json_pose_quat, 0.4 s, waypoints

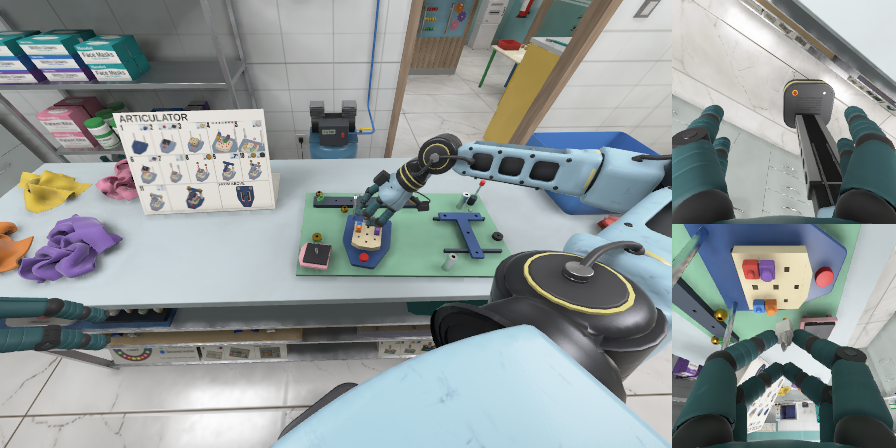R 412 -324 139, 37 42 -83, -72 69 3, 12, tips 18 -13 131, 19 15 132, -19 5 128, -19 -7 128. L 349 217 275, 0 0 -100, 0 -100 0, 112, tips 19 66 131, 19 -66 131, -19 -66 131, -19 66 131. Base. Head -33 50. Camera 116 -42 574, 54 -35 -76, -55 -84 0
{"right": {"position": [0.412, -0.324, 0.139], "rotation": [0.261, -0.374, 0.881, 0.127], "gripper": 0.012, "thumb": [0.018, -0.013, 0.131], "index": [0.019, 0.015, 0.132], "middle": [-0.019, 0.005, 0.128], "ring": [-0.019, -0.007, 0.128]}, "left": {"position": [0.349, 0.217, 0.275], "rotation": [0.000, 1.000, 0.000, -0.002], "gripper": 0.112, "thumb": [0.019, 0.066, 0.131], "index": [0.019, -0.066, 0.131], "middle": [-0.019, -0.066, 0.131], "ring": [-0.019, 0.066, 0.131]}, "base": [0.000, 0.000, 0.000], "head": [-0.580, 0.868]}

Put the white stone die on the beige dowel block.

{"right": {"position": [0.399, -0.314, 0.101], "rotation": [0.257, -0.367, 0.884, 0.131], "gripper": 0.000, "thumb": [0.018, -0.003, 0.128], "index": [0.019, -0.001, 0.126], "middle": [-0.019, 0.000, 0.126], "ring": [-0.019, -0.002, 0.126]}, "left": {"position": [0.350, 0.216, 0.275], "rotation": [0.000, 1.000, 0.000, -0.001]}}
